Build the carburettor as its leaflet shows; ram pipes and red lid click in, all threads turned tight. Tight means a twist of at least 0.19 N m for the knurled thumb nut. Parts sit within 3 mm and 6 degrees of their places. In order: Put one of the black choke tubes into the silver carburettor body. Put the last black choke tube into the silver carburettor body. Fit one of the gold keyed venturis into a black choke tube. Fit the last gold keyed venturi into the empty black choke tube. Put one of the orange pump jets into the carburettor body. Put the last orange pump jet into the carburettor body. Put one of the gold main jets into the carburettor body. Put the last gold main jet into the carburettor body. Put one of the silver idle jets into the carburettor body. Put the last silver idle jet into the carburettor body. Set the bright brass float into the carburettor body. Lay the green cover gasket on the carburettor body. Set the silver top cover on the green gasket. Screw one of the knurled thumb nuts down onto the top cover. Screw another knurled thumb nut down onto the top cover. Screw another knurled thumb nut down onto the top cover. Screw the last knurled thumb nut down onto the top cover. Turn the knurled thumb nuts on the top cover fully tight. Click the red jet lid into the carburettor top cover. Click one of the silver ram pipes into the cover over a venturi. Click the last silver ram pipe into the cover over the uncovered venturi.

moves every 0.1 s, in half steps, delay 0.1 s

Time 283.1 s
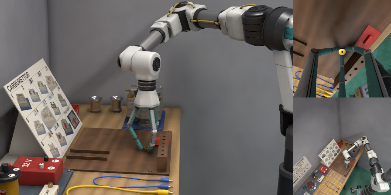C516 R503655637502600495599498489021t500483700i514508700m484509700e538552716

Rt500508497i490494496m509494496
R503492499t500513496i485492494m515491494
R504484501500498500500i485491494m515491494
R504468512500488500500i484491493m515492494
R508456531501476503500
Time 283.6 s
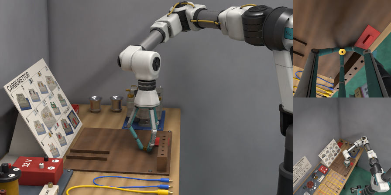C516 R503654637502600495599498490019t500485699i513508700m485508699e539551716

R512446560501454503500i485490493e568484542
R517440587501436503500m515493495e594484551
R518436607503422503500e612486554
R519434616503414503500
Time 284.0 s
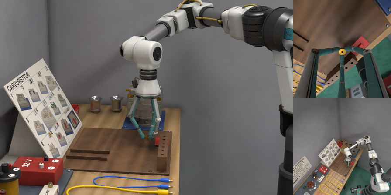C516 R504645649502600496598499519019t500485699i514508699m486508699e554549724

R521434618503410503500
R520434620504408501500
R520434620504410501500e613490524
R520434620504408501500e606494518
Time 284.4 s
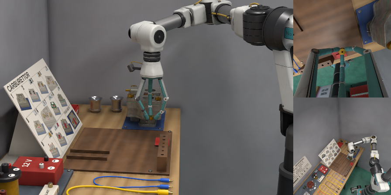C516 R507633670501600498574500567019t500485699i514508699m486508699e574545730

R519436622502408501500
R520442625502406501500
R520456626504404499500e584490503
R521470629504402499500e575494500
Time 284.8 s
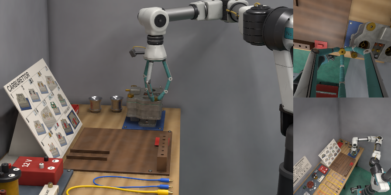C516 R511623692501600500528500596019t500485699i514508699m486508699e592544732

R521480629504400499500e563500497
R520484631504400499500e555498497
R520486631505400498500e544498497
R521486629505402498500e536498496
